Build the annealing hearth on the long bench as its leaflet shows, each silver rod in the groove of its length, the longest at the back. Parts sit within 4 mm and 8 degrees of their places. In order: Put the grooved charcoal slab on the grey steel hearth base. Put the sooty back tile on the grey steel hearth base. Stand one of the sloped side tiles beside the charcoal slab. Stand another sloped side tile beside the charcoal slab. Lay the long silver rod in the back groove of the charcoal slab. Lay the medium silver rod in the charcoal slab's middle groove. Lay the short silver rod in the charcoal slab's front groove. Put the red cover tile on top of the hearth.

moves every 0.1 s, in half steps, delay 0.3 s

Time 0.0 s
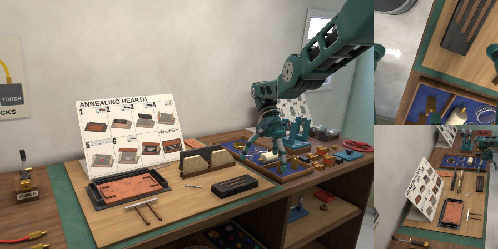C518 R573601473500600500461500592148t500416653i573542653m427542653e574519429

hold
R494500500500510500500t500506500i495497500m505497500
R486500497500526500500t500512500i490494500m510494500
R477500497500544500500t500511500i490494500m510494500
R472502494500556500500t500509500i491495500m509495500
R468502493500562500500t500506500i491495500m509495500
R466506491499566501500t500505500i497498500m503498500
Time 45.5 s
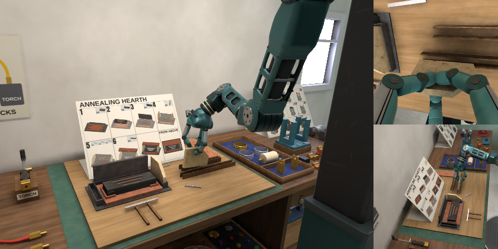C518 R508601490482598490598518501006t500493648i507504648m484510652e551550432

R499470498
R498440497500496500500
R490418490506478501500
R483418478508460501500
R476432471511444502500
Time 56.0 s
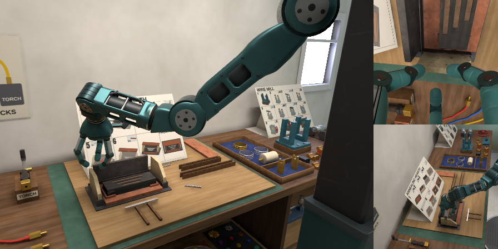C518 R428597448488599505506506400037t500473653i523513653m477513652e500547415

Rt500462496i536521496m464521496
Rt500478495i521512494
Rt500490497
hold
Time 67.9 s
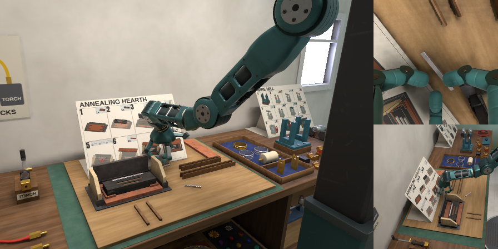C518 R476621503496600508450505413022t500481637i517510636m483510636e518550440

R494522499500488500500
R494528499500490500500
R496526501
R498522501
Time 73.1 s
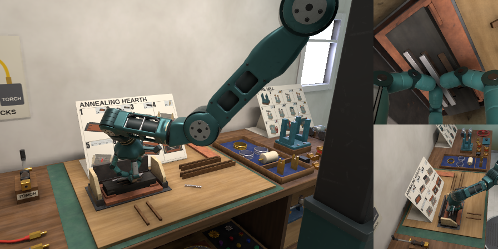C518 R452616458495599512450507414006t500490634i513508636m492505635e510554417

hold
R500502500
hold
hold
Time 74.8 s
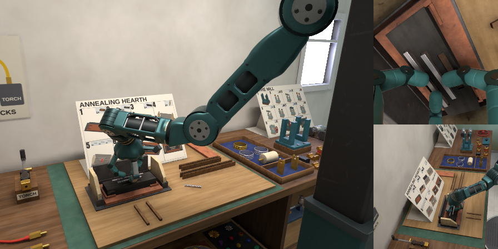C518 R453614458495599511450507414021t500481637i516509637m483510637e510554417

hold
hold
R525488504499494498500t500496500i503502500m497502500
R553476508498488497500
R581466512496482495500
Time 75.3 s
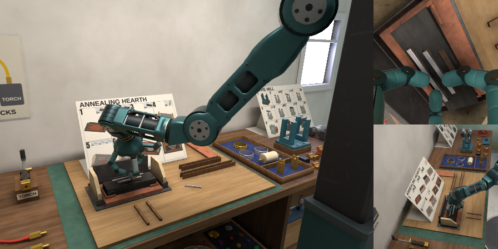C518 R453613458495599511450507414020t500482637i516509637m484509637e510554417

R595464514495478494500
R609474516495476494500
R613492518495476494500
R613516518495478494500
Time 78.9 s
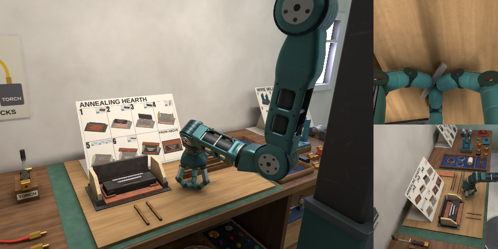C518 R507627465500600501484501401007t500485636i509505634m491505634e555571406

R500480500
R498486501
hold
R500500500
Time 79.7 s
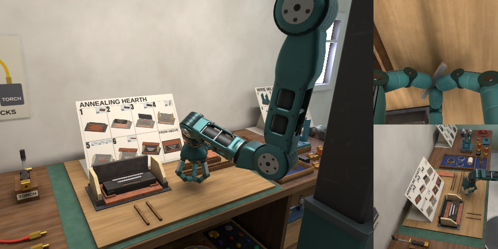C518 R507621465500600500484500401006t500485636i509505634m491505634e555571406

R437454482500470503500
R422446479501466504500
R408448474499460506500
R401458471499458506500
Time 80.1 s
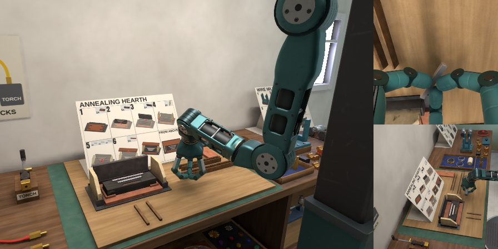C518 R498614463499600501500501400006t500485636i509505634m491505634e553570407

R396480471499458506500
R396500471499458506500
R398520471498462507500
R406532475499466508500
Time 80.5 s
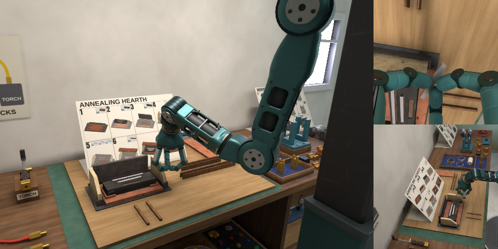C518 R480608458496600500526501403006t500485636i509505634m491505634e543569411

R422534479500472507500
R440530483499480506500
R466518491500488503500
R488508497500496503500
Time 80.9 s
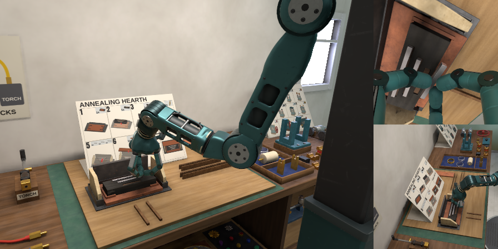C518 R461613453492600498549502413006t500485636i509505634m491505634e534566413

hold
hold
hold
hold
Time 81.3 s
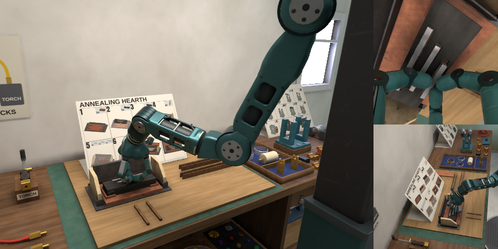C518 R456615452491600497553502415006t500485636i509505634m491505634e531565414

R502502499503500498500i498499498m502499498
R503502498508500497500t500504498i498499499m502499499
R503504498i499499499m501499499
R502504499
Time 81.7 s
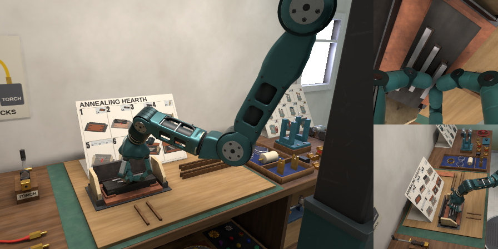C518 R456615452491600498553503415006t500485636i509505634m491505634e532566414

R500506500502500499500t500503498
R500508500m501500499
R498506501i499500499
R500504500
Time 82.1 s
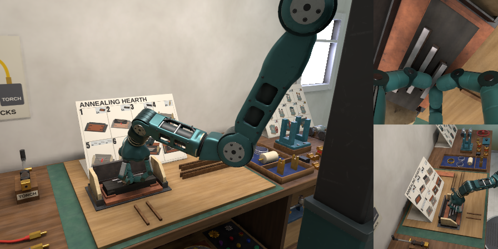C518 R457616451492600501553505415007t500485636i509505634m491505634e532566413

R500502500
hold
hold
hold
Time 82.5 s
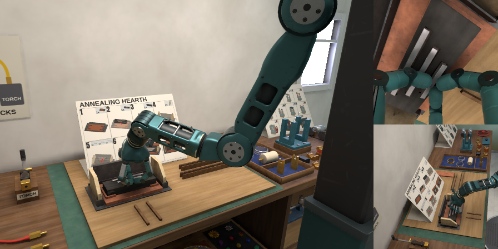C518 R457617451493600501553505415007t500485636i509505634m491505634e532566413

Rt500503499
Rt500501499i501501500m499501500
Rt500499500i504502502m496502502
Rt500497500i506503502m494503502
R498500501t500497501i506503502m494503502
Rt500497501
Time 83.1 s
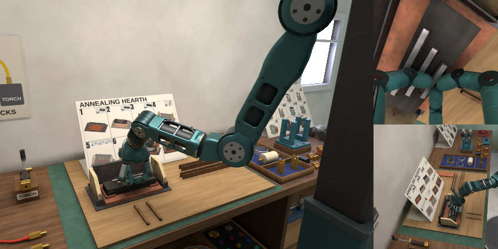C518 R457617451493600501553505415008t500485636i510506634m490506634e532566413

hold
R500494500t500498502
R500488500t500498502
R500480500t500499501
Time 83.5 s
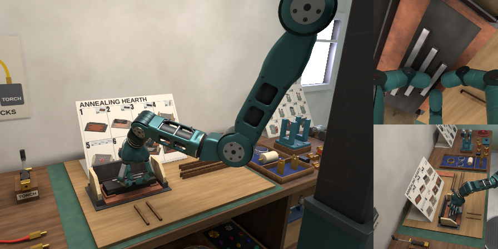C518 R456617451493600501553505415018t500483636i515509637m485509637e532566413

R500476500t500501500
R500482500t500501499
hold
hold
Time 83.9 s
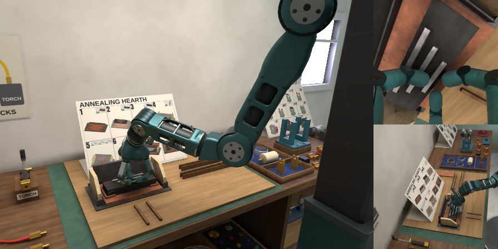C518 R456614451493600501553505415020t500481637i516509637m484509637e531566413

hold
R514484522499502498500
R528466547499504498500
R540450570500508497500
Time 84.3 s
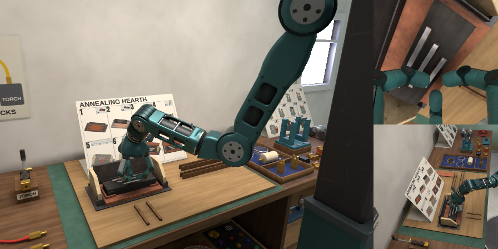C518 R456613451493600501553505415019t500482636i516509637m484509637e531565413

R548442581502510496500
R555436591501510494500
R555434594499510496500
R555434594499510496500
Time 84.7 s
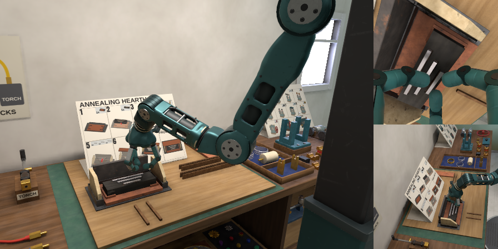C518 R464604464494600502549504413019t500482636i516509637m484509637e532565417

R555432594499510496500
R557434592499508496500
R558436594499508496500
R559444596499512496500
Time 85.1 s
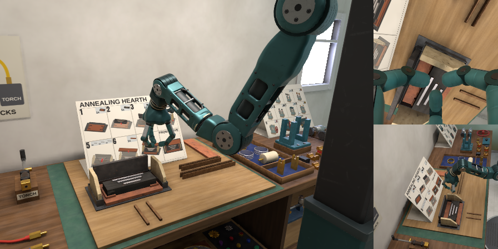C518 R476591483497600501543502410019t500482636i516509637m484509637e530562427

R560452600499516496500
R562464603500520497500
R563476608500522500500
R566488608500524500500
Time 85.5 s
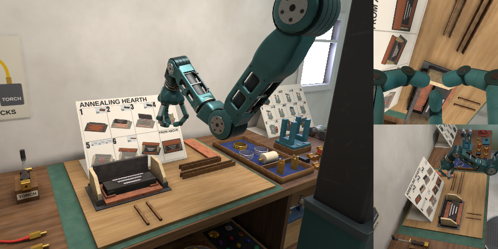C518 R490578505500600500534500406019t500482636i516509637m484509637e529556441

R566494608502524499500
R566498608502524499500
R564498609503522500500
R565498607503520500500
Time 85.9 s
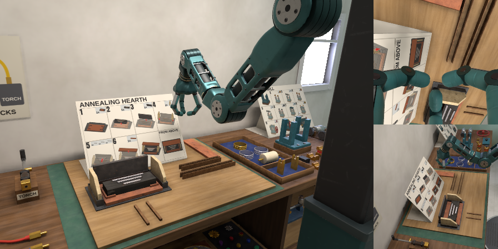C518 R502576524500600499520499402019t500482636i516509637m484509637e532548455

R562500603503518500500
R553500588503514500500
R540500570503512500500
R523498540
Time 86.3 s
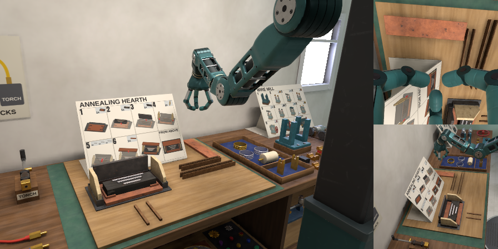C518 R517575548500600499504499400019t500482636i516509637m484509637e536536468

hold
R498500501
hold
hold
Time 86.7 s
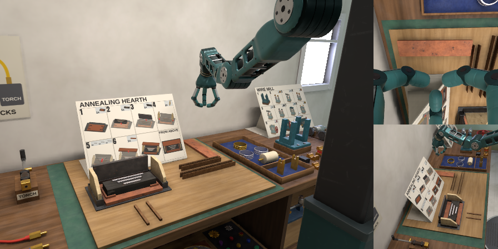C518 R521575555500600500500500400019t500482636i516509637m484509637e539528474

hold
Rt500492507i506504507m494504507
Rt500474515i524514516m476514516
R499500498t500452517i541523517m459523517
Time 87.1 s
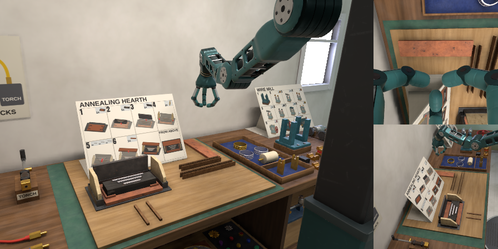C518 R521575555500600501500501400019t500482636i516509637m484509637e539528474

Rt500446508i547527508m453527508
Rt500462501i532518501m468518501
Rt500480497i519511497m481511497
hold
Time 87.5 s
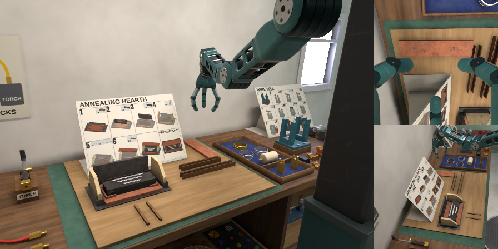C518 R521575555500600501500501400110t500435655i554531656m446531656e539528474

hold
hold
hold
hold
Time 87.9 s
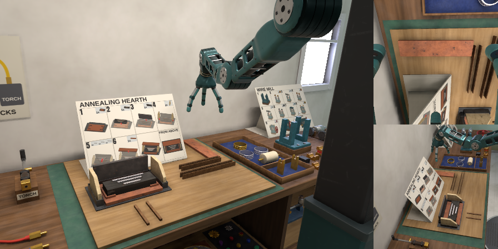C518 R521575555500600501500501400148t500416652i573542653m427542653e539528474

R500506500e498506501
R500518500e498518501
R500532500e500532500
R500544500e500540500
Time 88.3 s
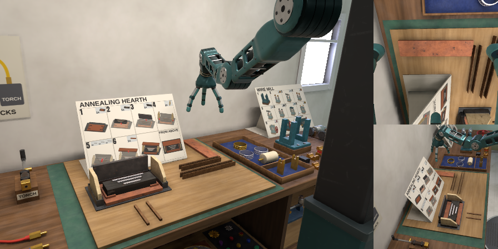C518 R521576555500600501500501400148t500415652i573542653m427542653e539528474

R500554500e500544500
R500552500e500544500
R500544500e500542500
R500536500e500540500
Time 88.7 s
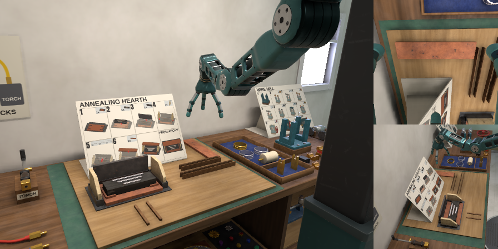C518 R521584555500600500500500400148t500415652i573542653m427542653e539536474

R500538500e500540500
R500540500e498540501
R500542500e498540501
R500540500e498540501
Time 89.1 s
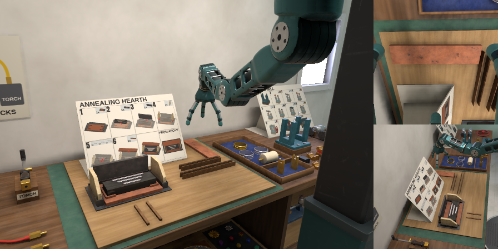C518 R521594555500600501500501400148t500415652i573542653m427542653e539544474

R500540500e500542500
R500540500e498542501
R500542500e498542501
R500542500e500542500
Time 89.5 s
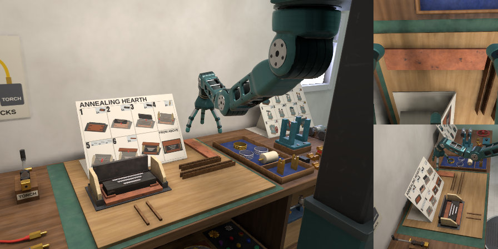C518 R521601555500600501500501400148t500415652i573542653m427542653e539553474

R500540500e500542500
R500540500e500542500
R500536500e498540501
R500524500e498534501
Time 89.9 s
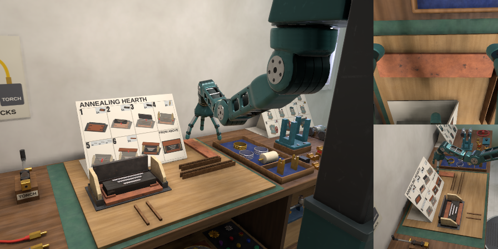C518 R521610555500600501500501400148t500415652i573542653m427542653e539561474

R500512500e498520501
hold
hold
hold
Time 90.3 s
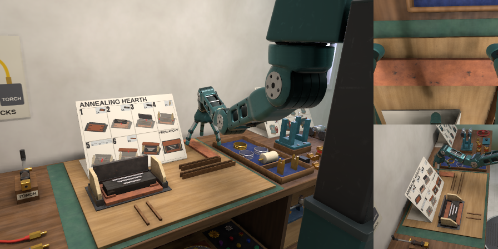C518 R521615555500600501500501400148t500415652i573542653m427542653e539568474

hold
Rt500506501i496498500m504498500
R500502500t500512501i491495500m509495500
R500504500499500498500t500512500i491495499m509495499
Rt500509499i491495499m509495499
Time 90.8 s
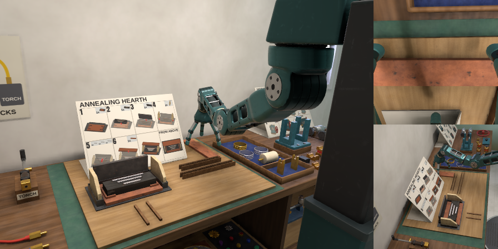C518 R521615555500600501500501400145t500419653i570541653m430541653e539568474

Rt500505499i491495499m509495499
Rt500505500i490494500m510494500
Rt500505500i495497500m505497500
Rt500507500i495497500m505497500
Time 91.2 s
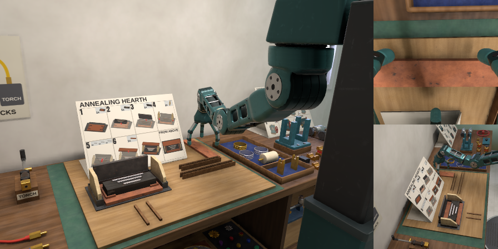C518 R521616555501600500500500400121t500431652i559534652m441534652e538567474

R500500500498500501500i499499500m501499500
Rt500499500i493496500m507496500
Rt500498500i499499500m501499500
R500502500t500501500i499500500m501500500
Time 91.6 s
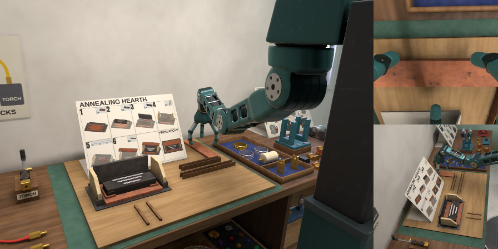C518 R521616555500600499500499400105t500438652i553530652m447530652e538567475

R498512501t500505500
R497522500
R497526500
R500524500
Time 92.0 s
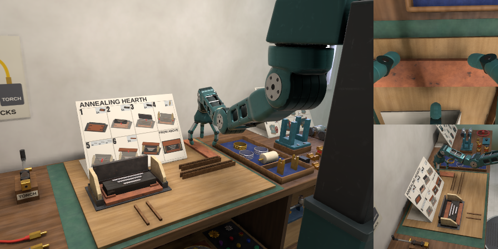C518 R521617555500600499500499400102t500438652i551529652m449529652e539567475

R500524500
R500522500
R500518500
R500512500t500502500i497498500m503498500
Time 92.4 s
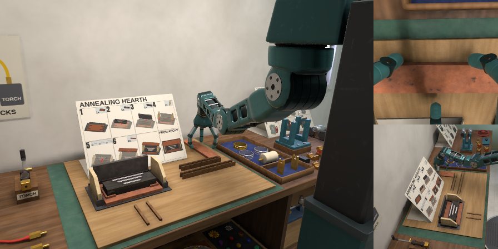C518 R521622555500600499500499400101t500441652i551529652m449529652e539568474

R499506498t500508500i492496500m508496500
R499504498t500511500i489494500m511494500
R496504498t500509500i489494500m511494500
R496504498t500510500i490494500m511494500
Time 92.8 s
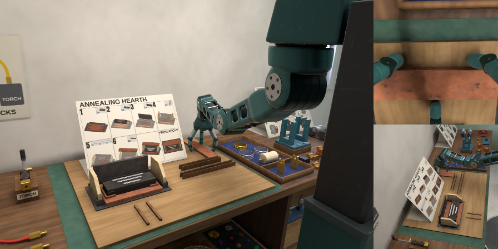C518 R520624555500600499500499400091t500446652i547527652m453527652e538568474

Rt500499500i490494500m510494500
Ri490494500m503499500
Ri490494500m499500500
Ri489494500
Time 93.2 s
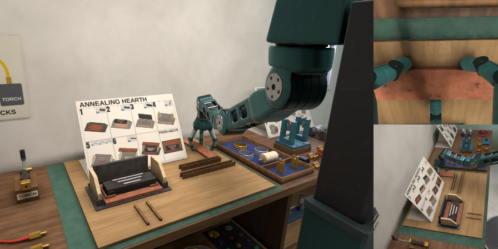C518 R520624555500600499500499400078t500451653i540523653m460523653e538568474

Ri489494499
Ri492495499
R496506501501500502500t500508499i490494497m510494498
Rt500516498i481489494m520489496
Rt500520496i474485491m526485493
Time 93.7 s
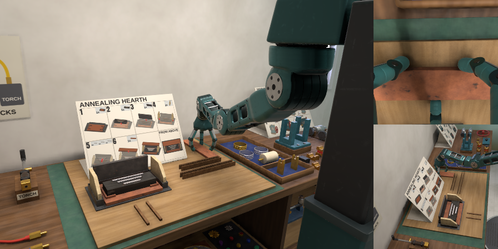C518 R521624554501600499500499400078t500450652i538522653m458524653e538568474

Ri477487492
hold
Rm526485493
hold
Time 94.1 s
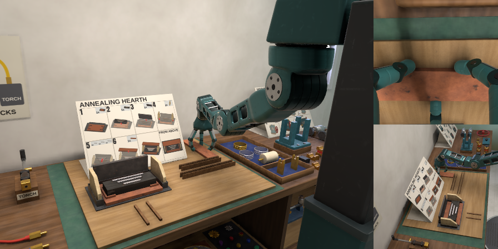C518 R520624555500600499500499400066t500460651i532519652m459524652e538568474

R496502501
R496500501
R496494501
R496486501
R497478500
R500472500t500508498
